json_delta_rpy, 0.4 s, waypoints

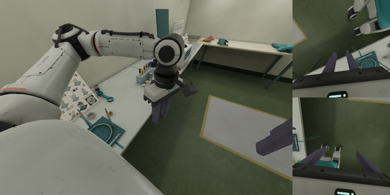R 336 -163 1160, 0 0 -100, 0 -100 0, 128. L 370 149 1032, 0 0 -100, -97 26 0, 38. Base. Head 36 42. Camera 138 49 1362, 60 44 -67, 59 -81 0

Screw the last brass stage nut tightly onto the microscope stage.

{"right": {"position": {"x": -0.4, "y": 0.4, "z": 0.1}}, "left": {"position": {"x": -0.1, "y": 0.4, "z": -0.1}}, "base": {"forward": 126.1, "left": 2.8, "turn_left": 1.9}}
